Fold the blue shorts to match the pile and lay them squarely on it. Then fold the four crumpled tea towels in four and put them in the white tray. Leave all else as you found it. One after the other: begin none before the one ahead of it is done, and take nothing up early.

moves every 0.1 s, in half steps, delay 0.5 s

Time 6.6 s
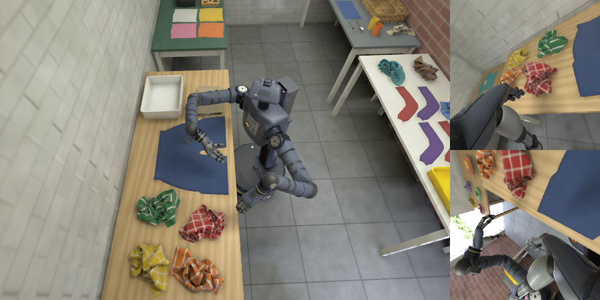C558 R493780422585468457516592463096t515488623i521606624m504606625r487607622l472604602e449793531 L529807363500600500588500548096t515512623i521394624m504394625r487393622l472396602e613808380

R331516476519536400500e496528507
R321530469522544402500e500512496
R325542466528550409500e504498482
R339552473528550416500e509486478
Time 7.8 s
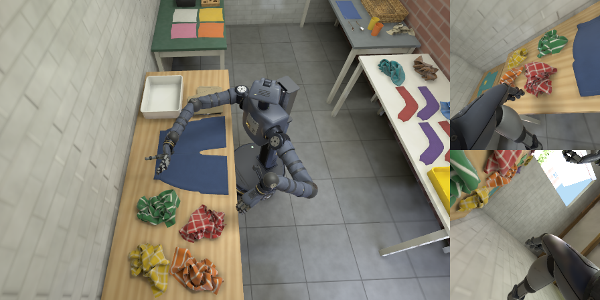C558 R394790407416500445554485417096t515488623i521606624m504606625r487607622l472604602e450800527 L529807363500600500588500548096t515512623i521394624m504394625r487393622l472396602e613808380

R499554533515524447500
R507546530512522453500e507488486
R513538527512518459500e505486485
R514528525510516462500e507486486
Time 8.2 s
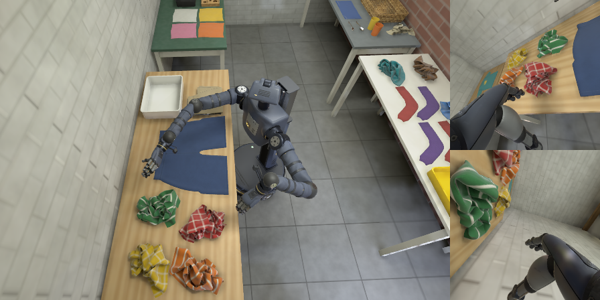C558 R384809414418549469523479405096t515488623i521606624m504606625r487607622l472604602e452797523 L529807363500600500588500548096t515512623i521394624m504394625r487393622l472396602e613808380

R517524520507512468500e504490487
R517518515506510474500
R515514514506508479500
R513508511505506485500
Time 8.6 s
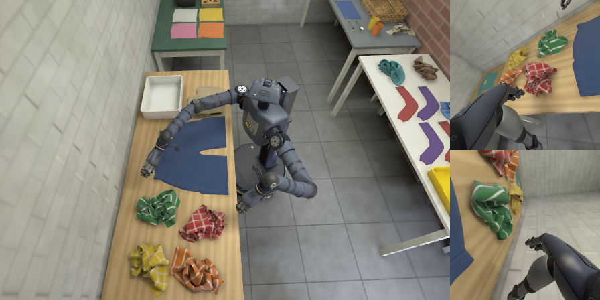C558 R385820421435574486503484401096t515488623i521606624m504606625r487607622l472604602e453795520 L529807363500600500588500548096t515512623i521394624m504394625r487393622l472396602e613808380

R508504506503504490500
R504502502
hold
hold
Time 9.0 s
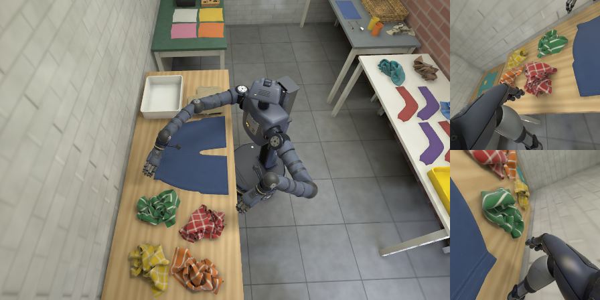C558 R390826426454589496490491401096t515488623i521606624m504606625r487607622l472604602e454793518 L529807363500600500588500548096t515512623i521394624m504394625r487393622l472396602e613808380

hold
R500500500t500508501i500492501m500492500r500492500l500494503 L495502506500508500500t500492501i500508501m500508500r500509500l500506503
R500502500t500512501i500488501m500488500r500488500l500491505 L488504514500516500500t500489501i500512501m500512500r500512500l500509505
Rt500512501i500487501m500488500r500488500 L481506524500526500500t500488501i500513501m500512500r500512500
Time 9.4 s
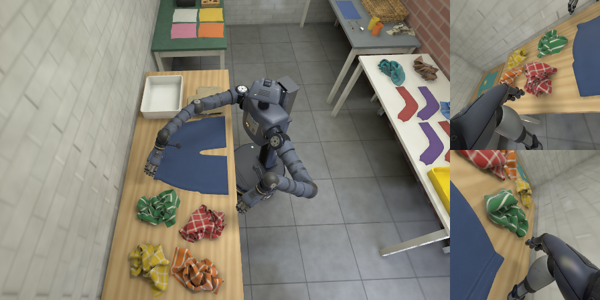C558 R391827427458591498488492401096t515488623i521606624m504606625r487607622l472604602e454793518 L529807363500600500588500548096t515512623i521394624m504394625r487393622l472396602e613808380

R498504499500498500500t500512500i500489500m500488500r500488500l501494503 L479508530500532500500t500488500i500511500m500512500r500512500l501506503
R498506499t500512500i500488500m500488500r500488500l501491503 L476512530500536500500t500488500i500512500m500512500r500512500l501508503
R501506498t500513500i500489500m500488500r500488500l501490502 L476514530500536500500t500487500i500511500m500512500r500512500l501510502
R500506500502500501500t500512500i500489500m500488500r500488500l500489501 L476514530500536500500t500488500i500511500m500512500r500511500l500511501
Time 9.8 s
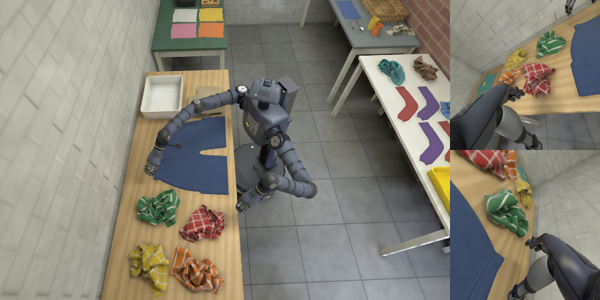C558 R391827427458591498488492401085t515497624i521596625m504597625r488597622l472598606e454793518 L527808365500600500591500541085t515503624i521404626m504403625r488403622l472402606e612809379

R500506500t500505500i500499500m500499500r500495500l500493500 L477514529500536500500t500491500i500503500m500502500r500505500l500508500
R498508499501498498500t501516498i500493499m500497499r500495500l500494500 L477516529502536501500t500499500i500502500m500502500r500502500l500502500
R498508499t500502500i500498500m500497500r500498500 L479518528502536501500t500501500i500502500m500501500r500502500l500504500
R500510500t500510498i500491499m500494499 L480518526500536500500t501488498i500510499m500506499l500503500
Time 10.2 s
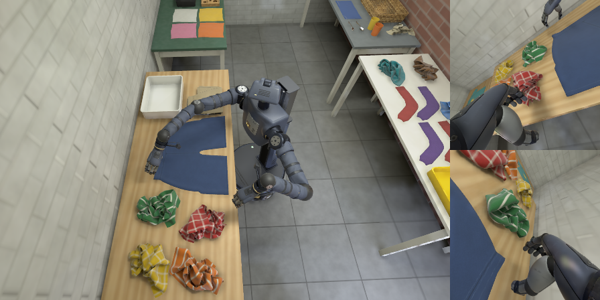C558 R391828426458591498489492401056t515511624i521582626m504583625r488583622l473587609e455794518 L522811371500600500599500516056t515489624i521418626m504417625r488417622l473413609e606814378

R500510500t499495500i500500501m500497500 L479518528500536500500t500498500i500502500m500503500
R497510501502498501500t500496500i500501500 L478520527500536500500t500490498i500505499m500503499
R498510499t500494501 L479520525500536500500t499505500i500496500m500500501
R500510500 L481522524500536500500t500504500
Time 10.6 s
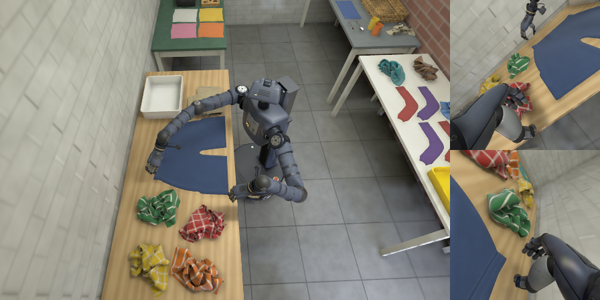C558 R391830426458591498490493401040t516522624i521576625m504578625r488577622l473579609e455795516 L517814377500600500599500489048t515485624i521422626m504421625r488422622l473419609e600818377

R500512500 L483522525500536500500t500506501
R499512502 L482522522500536500500e475510501
R498510499 L482522522500536500500e480500499
R498510499500498500500 L483524521500536500500e478504500
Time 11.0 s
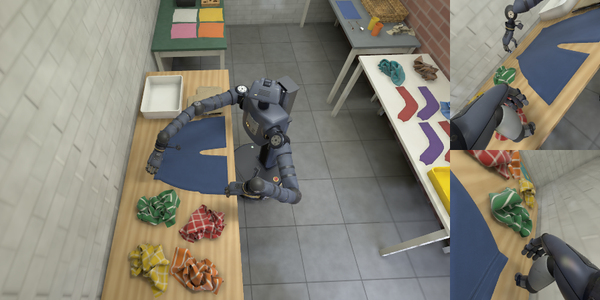C558 R391832426458591498491494401043t515518624i521576625m504576625r488577622l473579609e455796516 L513818382500600500594500466036t515477623i521427625m504424625r488423622l473421609e592823376

R501512498 L485524521502536501500e472512502
R501514498500498500500 L485526521502536501500e472508502
R500514500502498501500 L485526521500536500500e478500500
R500514500502498501500 L486528520500536500500e475502501
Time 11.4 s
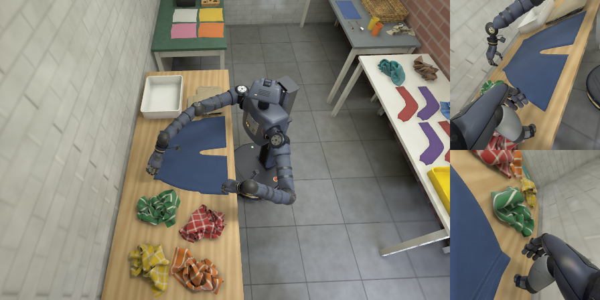C558 R390834426458591499491494401044t515517624i521576625m504576625r488577622l473579609e455797516 L509823387500600500581500442044t515483624i521424625m504424626r488423622l473421609e587825376

R500516500 L487530518500536500500e477502502
R498516499500498500500 L484532519500536500500e478496500
R498518499 L485534517500536500500e480494499
R500520500503498499500 L487536518500536500500e479498501
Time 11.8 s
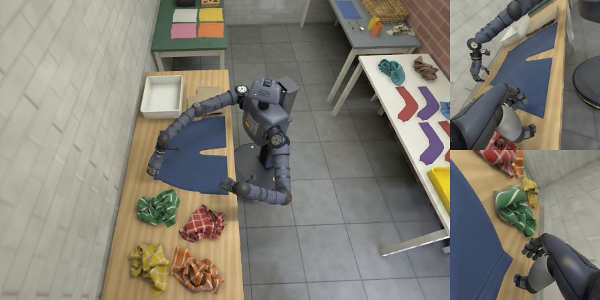C558 R390837426458591498493495400044t515517624i521576625m504576625r488577622l473579609e455799516 L505829392500600500560500420044t515483624i521424625m504424626r488423622l473421609e581826377

R500520500503496499500 L488536516500536500500e476504504
R501518498 L489536517500536500500e473504505
R498520499500498500500 L490536515500534500500e476500504
R498516499 L492530512500528500500e481496502
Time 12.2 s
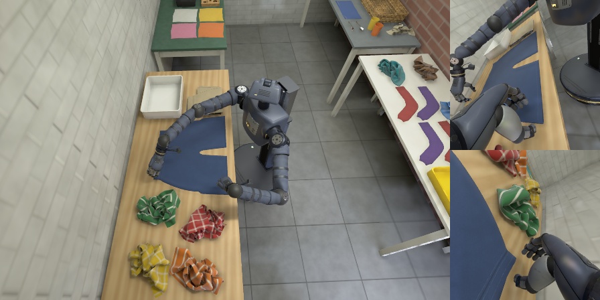C558 R390841425458591498494495400044t515517624i521576625m504576625r488577622l473579609e455801515 L503835395500600500539500408044t515483624i521424625m504424626r488423622l473421609e576826377

R500512500 L494522508500520500500e488496501
L497512505500510500500
hold
L500500500
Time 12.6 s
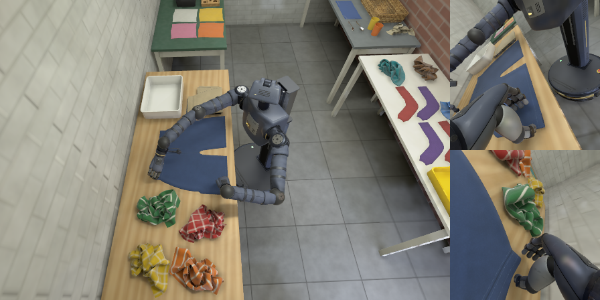C558 R390845425458591498496496400044t515517624i521576625m504576625r488577622l473579609e456803513 L500843399500600500513500401044t515483624i521424625m504424626r488423622l473421609e571826377

hold
R500502500 L500502500
R499510502 L500510500
R501518503 L501518498
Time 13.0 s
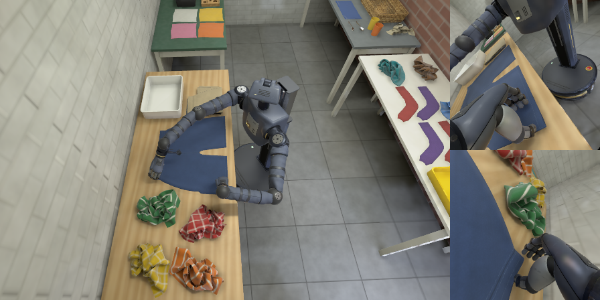C558 R390847425458591498496496400044t515517624i521576625m504576625r488577622l473579609e456804513 L499846400500600500504500400044t515483624i521424625m504424626r488423622l473421609e569826378

R501522503 L499522497
R499520502 L498522499
R499514502 L500514500
hold
R500500500
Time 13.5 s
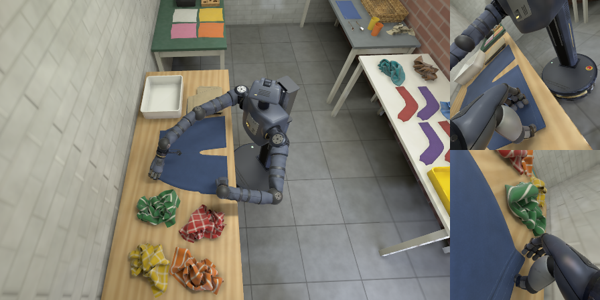C558 R390849425458591498496496400044t515517624i521576625m504576625r488577622l473579609e456805514 L499849399500600500504500400044t515483624i521424625m504424626r488423622l473421609e569826378

Lm500500499
hold
hold
R500502500 L499502502
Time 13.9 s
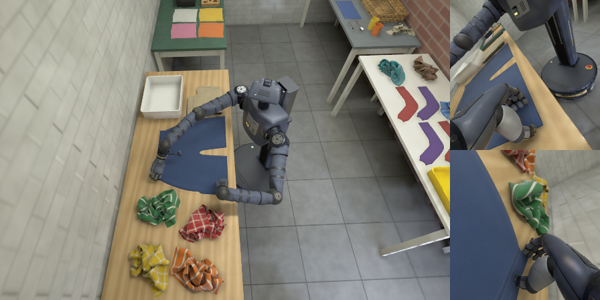C558 R390851426458591498496496400044t515517624i521576625m504576625r488577622l473579609e456807514 L499852399500600500504500400044t515483624i521424625m504424626r488423622l473421609e570827378

hold
R497504501 L500504500
R497504501
L500504500
hold
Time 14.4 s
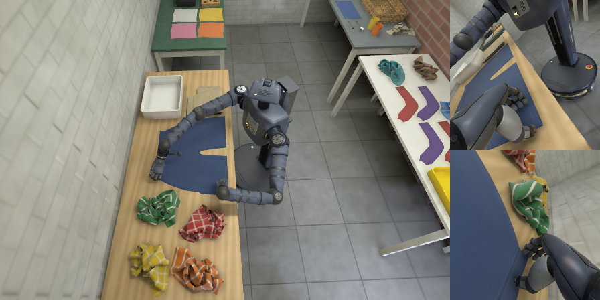C558 R390852425458591498496496400044t515517624i521576625m504576625r488577622l473579609e456807514 L499852399500600500504500400044t515483624i521424625m504424625r488423622l473421609e570828378

L500504500m500499501
R498506499
Rt500500501 L500506500
hold
Li500499501
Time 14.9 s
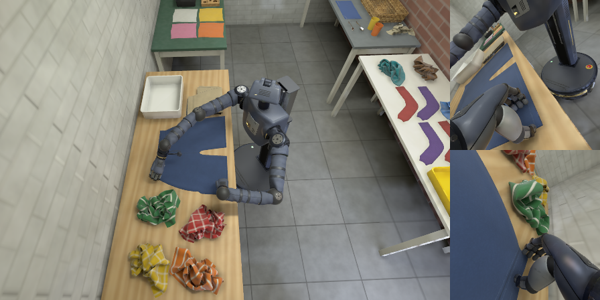C558 R390852425458591498496496400044t515517624i521576625m504576625r488577622l473579609e456807513 L499852399500600500504500400044t515483624i521424625m504424625r488423622l473421609e570828378

R497506501
Lm500498501
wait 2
Rt500502499m500501500r500497500l500497500 Li500501500m500499500r500503500l500503500
R496506503t501508499i500497500m500499500r500494500l500494500 L499506502t500493499i500505499m500502499r500507500l500507500
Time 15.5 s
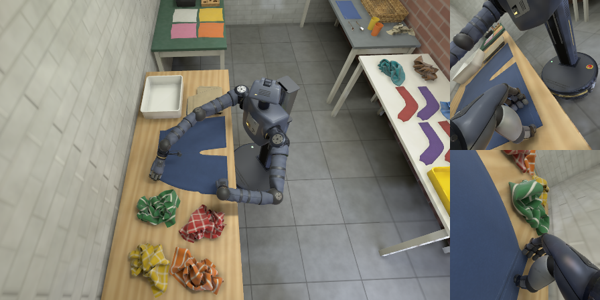C558 R390852425458591498496496400044t515517625i521576625m504576625r488577622l473579609e456807513 L499852400500600501505501400044t515483624i521424626m504424625r488423622l473421609e570828378

R498506504t501516497i500493499m500497500 L498506504t501484497i500509498m500504499r500507500
R498506504t502527493i500487498m500493499 L500506504t502473494i500515497m500507499
R498506504t504535488i500481496m500490498r500498500l500498500 Lt503468489i500519495m500510498r500503500l500503500
R497504505t503527489i500483496m500490498r500496500l500496500 L501504503t502475491i500517496m500510498r500504500l500504500
R499504506t502514495m500492499r500494500l500494500 L500504504t501487495m500509498r500506500l500506500
R499506506t500503500i499492498r500493500l500493500 L500504504t500496500i500507499m500506500r500507500l500507500
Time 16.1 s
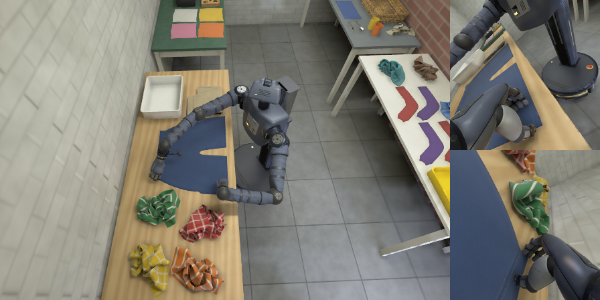C558 R390852426458591498496496400033t515526624i521572625m504574625r488571622l473574609e456807514 L499852400500600501504501400030t516473623i521429625m504427624r488429622l473427609e570828378

Rt500500502i499493499r500494500l500494500 L500504504t500499501i500506500r500506500l500506500
R497506505t500497502i500494499r500495500l500495500 L500504504t499502502i500504500m500501501r500505500l500505500
R496506507t500498502m500499501 L500506504m500501501r500504500l500504500
R496508507t500498502i500494499r500498500l500497500 L499506506t499502502i500502500r500504500l500504500
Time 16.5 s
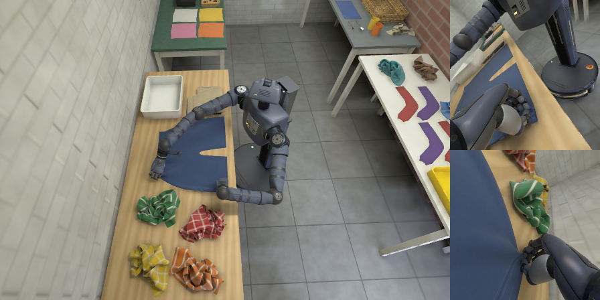C558 R390852427458591498496496400000t517549617i521562623m504563623r488567622l473569609e455807516 L499853401500600500504500400000t517454618i521440623m504438622r488434622l472432609e570828378

R498508508t500501500i499493498m500498500 Lt500500501i500502500m500501501
R498508508t502511495i499487496m500495498r500498500 L498506504t501494498i499505499m500502500r500502500l500502500
Rt502515493i499485495m500494498l500499500 L500506504t501489496i499507498m500503500r500502500l500502500
R496508507t503517491i500484494m500494498l500499500 L499506506t502484493i499510497m500504499r500502500
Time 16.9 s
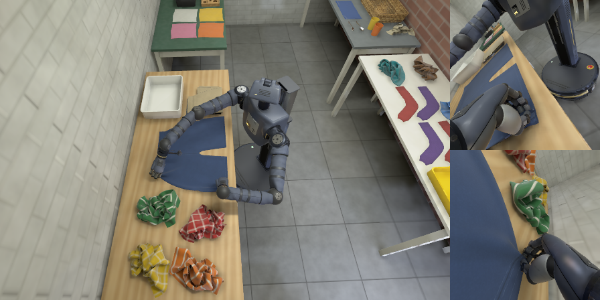C558 R390852427458591498496496400000t516547619i521562624m504562624r488561622l473563609e454807517 L499852402500600500505500400001t516457620i521443623m504440623r488441622l472439609e570828378

R498508508t503518491i500483494m500494499r500498500l500498500 Lt503480491i500512496m500505499r500502500l500502500
R496510509t503518490i500482493m501494498 L497506505t504476487i500514494m501507497r500502500
R496510507i499481493m501494498r500498500l500498500 L499506506t504474487i499515494l500502500
R498510508t503518490m501494498r500498500l500498500 L499506506i499516493m501507497r500502500
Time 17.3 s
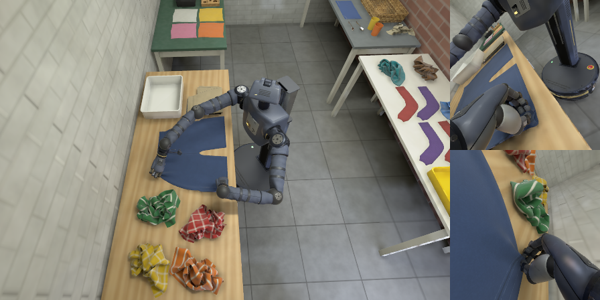C558 R390852428458591498496495400000t516548619i520561624m504559623r488559622l472561609e453807518 L499852403500600500504500400000t515458621i520444624m504442624r488444622l472442609e570828378

Lt503474486
Rt503519490i498480493 L498506504t504473486i500517493m500508497r500502500l501502500
Rm500493497r500499500l500499500
R497510505r500499500 Li496517493m500508497
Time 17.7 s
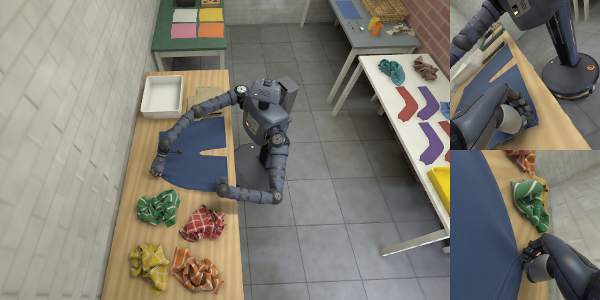C558 R390852429458591497496495400000t517549619i522561625m504558624r488557622l472559609e453807520 L499852404500600500504500400000t516458621i520444624m505443624r488446622l472444609e570829378

Rt503520489i500479492m500493497r500498500l500498500 Lm500508497r500501500l500501500
Lt502472486i496518493r500501500
Li499519492r500502500l500501500
Rm501492497 Lt504472485m501507497
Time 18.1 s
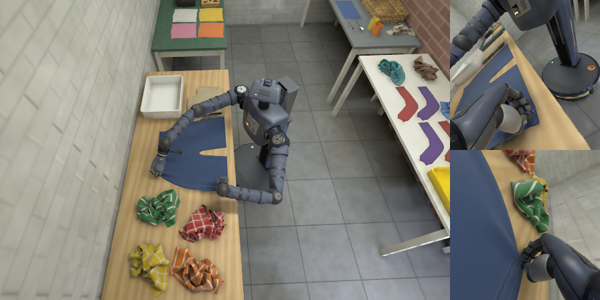C558 R390852430458591497496495400000t516549619i520561625m504557624r488555622l472557609e452807521 L499852404500600500505500400000t518457622i525445624m504445624r488447622l473446609e570829378

Rt503521489 Lt502471485i495519492m501508497l500502500
Lr500501499
Rt503521488i498478491r500499500l500499500 Lt502471484
Rm500492496 Lt502470484i494519491m500508496r500502500l500501500
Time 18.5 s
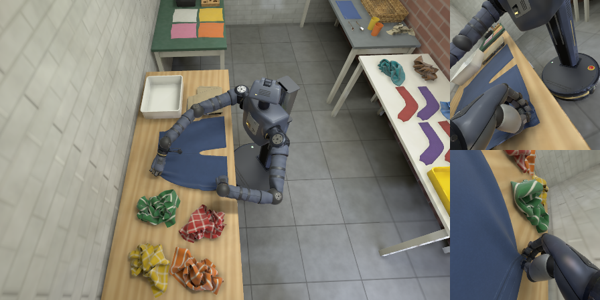C558 R390852430458591497496495400000t516549620i522561625m504557624r488554622l472556609e452807521 L499852404500600500504500400000t518457622i525445625m504446624r488449622l473447609e570829378

Rt502521487
Rr500499500 Li494520491m500508496
Ri494479492 Lm501508496
Rt502521488
Rt502521488 Ll500501500
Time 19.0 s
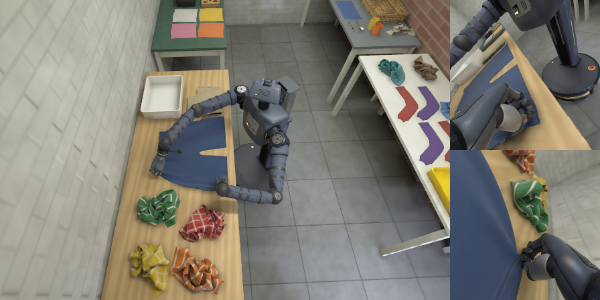C558 R390851430458591497496495400000t518550620i525560626m504556624r488553622l472555609e452807521 L499852404500600500504500400000t518457623i525445625m504447624r487450622l472449609e570829378

Ri499477491l500499500
hold
R496508500m501493497r500499500 L498504499
R496502500t504522487 L498494499
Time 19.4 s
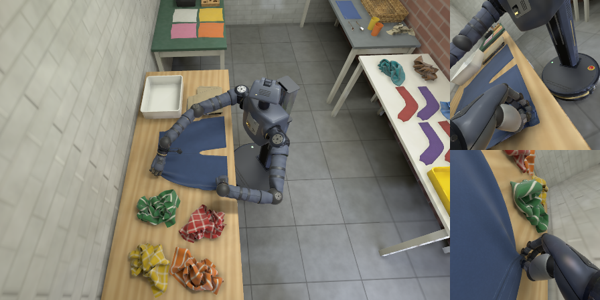C558 R390852430458591497496495400000t516550620i521560626m503554624r488552622l472555609e452807521 L499852404500600500504500400000t516457623i523445626m504447624r487451622l472449609e570829378

R496492503503500499500 L497478501
R497480505 L496456504500498500500i497521490
R499468506i501476490 L497440510
R501464507501500498500 L498436513499496502500e491460491
R499464506 L499438515e494454490
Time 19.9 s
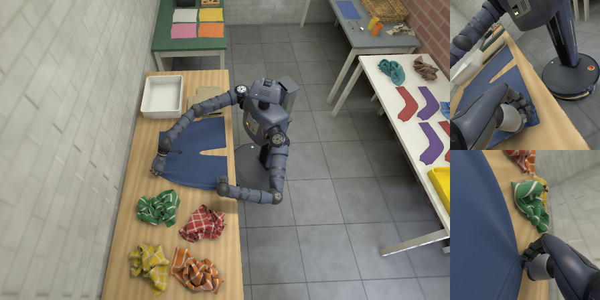C558 R390851430458591498496496400000t515550620i519561626m503554624r488551622l472554609e452807521 L499851404500600500504500400000t516457623i523445626m504447624r487451622l472450609e570828378

R498466508501502498500l501499500 L501440516500496500500i499522490
R501468512501502498500 L500442522500496500500
R499468515m501493497 L499444529500496500500
R498468517499500497500 L499446533
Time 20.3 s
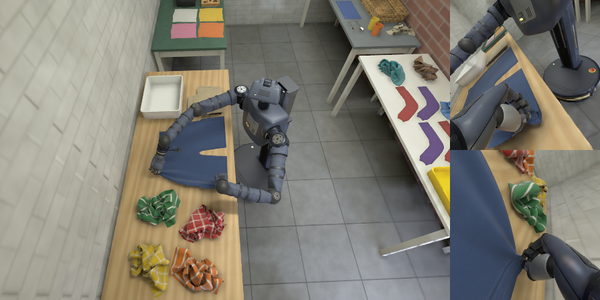C558 R390846431459591499496497400000t517550620i521561626m503554624r488551622l472554609e452804522 L498840406500600500506500400000t515456623i521444626m504447624r487451622l472450609e567823377

R499472520 L501448534500496500500
R499472520 L500450536
R498472521501502498500 L498452539500496500500
R498474521 L498458539
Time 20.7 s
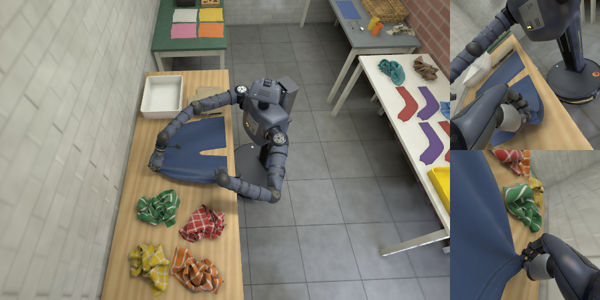C558 R390838434460592500495497400000t517550620i522561626m503554624r488551622l473553609e451800523 L498826412500600500509500400000t515456623i521444626m504447624r487451622l472450609e564817377

R500482518 L499466533500498500500
R500488513498500499500 L500478522
L501490512
hold
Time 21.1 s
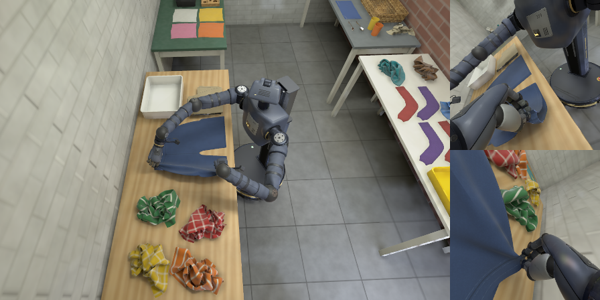C558 R389833438461592500495497400000t517550620i522561626m503554624r488551622l473553609e450798528 L498817418500600499511499401000t515457623i521444626m504447624r487451622l472450609e559813377

R500500500
hold
hold
L500500500500498500500
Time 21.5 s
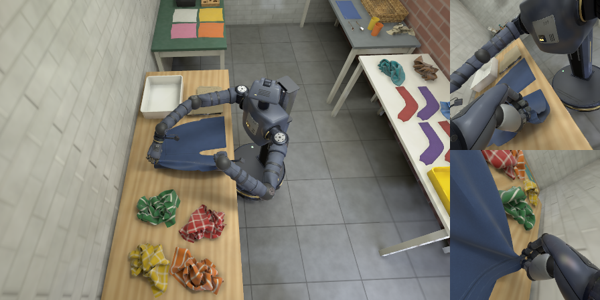C558 R389830440462592499494497400000t517550620i522561626m503554624r488551622l473553609e449797531 L498812424500600499512499401000t515456623i521444626m504447624r487451622l472450609e555811378

hold
hold
hold
hold
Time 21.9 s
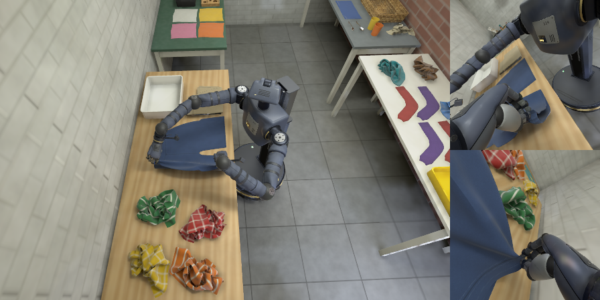C558 R389830440462592499495497400000t517550620i522561626m503554624r488551622l473553609e449797531 L498812424500600500512500401000t515456623i521444626m504447624r487451622l472450609e555811378

hold
L501496503
R499492506 L501488512
R500486513 L499478524500498500500
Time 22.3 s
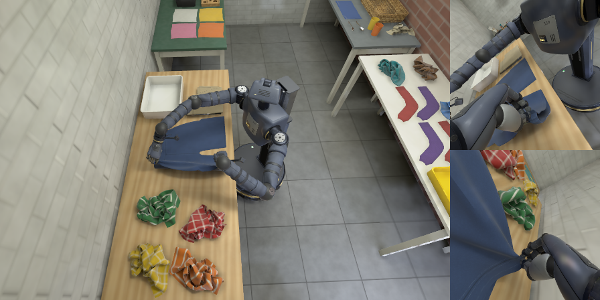C558 R389830440462592499494497400000t517550620i522561626m503554624r488551622l473553609e449797531 L498812423500600500513500401000t515456623i521444626m504447624r487451622l472450609e556811378

R500478522498502499500 L498466539
R501474530499502497500e495482529 L498458553500496500500
R500472536499502497500 L498458562502496501500
R500476536 L499462564502496501500
R500482536499500497500 L499468564500496500500e471470514
R497484537 L498472566500496500500
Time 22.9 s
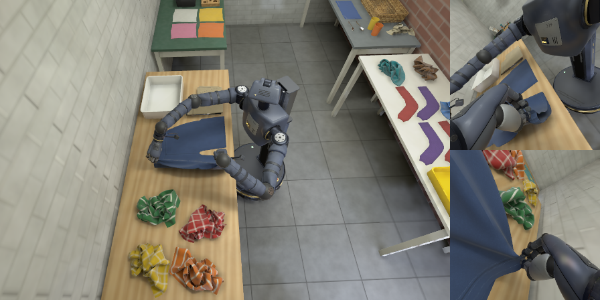C558 R389827443462592499494497400000t517550620i522561626m503554624r488551622l473553609e448796533 L498808428500600500514500401000t515456623i521444626m504447624r487451622l472450609e552808379

R497486537499502497500 L497476570500496500500
R499488538 L497480570500496500500
R498492539 L498484571502496501500
R497492541501500498500 L497486572502496501500
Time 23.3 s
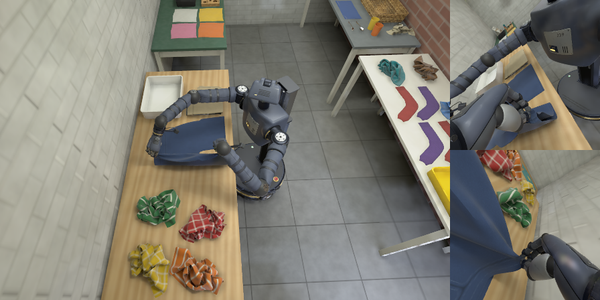C558 R389822451464593499493496400000t517550620i522561626m504554624r488551622l473553609e447793541 L497799443500600500517500401000t515456623i521444626m504447624r487451622l472450609e545802382

R498494539 L497490572500496500500
R498496539499502497500 L497494572500496500500
R500500540 L499498573502496501500
R500502540e502498537 L499502573502496501500e471476528
